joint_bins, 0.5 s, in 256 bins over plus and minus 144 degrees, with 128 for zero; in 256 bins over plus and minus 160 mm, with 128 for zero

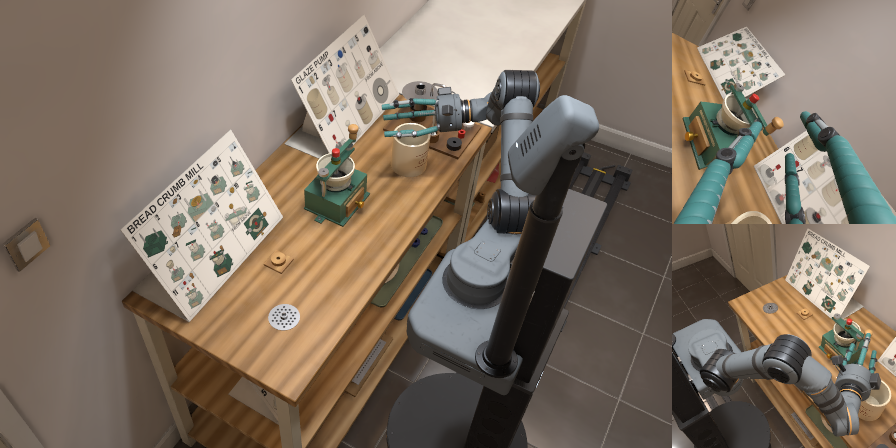R joints 95 -34 42 105 52 102 -87, 478 -338 243, 85 51 -14, 13 5 99, 70. Torso joints 713. Base. Camera -157 994 1423, 35 -58 -74, -86 -52 0

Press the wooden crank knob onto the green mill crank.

129 128 127 128 127 129 128 239 128 128 128 128
